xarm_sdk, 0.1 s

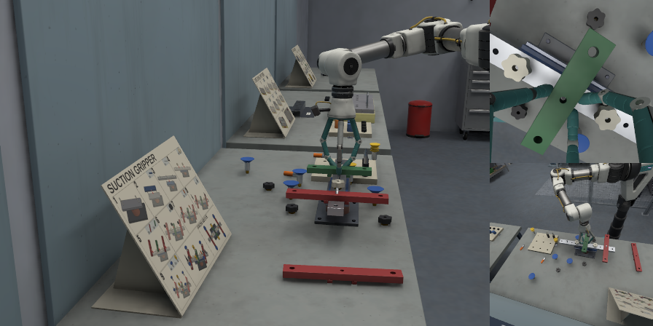R 301 -489 136, 1 2 -100, -42 -90 -3, 29, tips 0 -33 199, 10 10 197, -12 9 196. Base. Camera 969 981 603, -25 -93 -27, -97 26 0
arm.set_servo_cartesian([301.3, -488.9, 136.0, -178.4, 0.0, -25.1])
arm.set_gripper_position(140)
arm.move_thumb(0.0, -33.0, 198.8)
arm.move_index(10.3, 9.8, 196.7)
arm.move_middle(-12.1, 9.4, 196.5)
base.move(0.0, 0.0, 0.0)

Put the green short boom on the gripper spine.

arm.set_servo_cartesian([300.8, -488.4, 118.6, -178.4, 0.0, -25.1])
arm.set_gripper_position(67)
arm.move_thumb(0.0, -1.3, 189.0)
arm.move_index(12.2, -10.4, 193.3)
arm.move_middle(-13.4, -10.1, 193.0)
base.move(0.0, 0.1, 0.0)
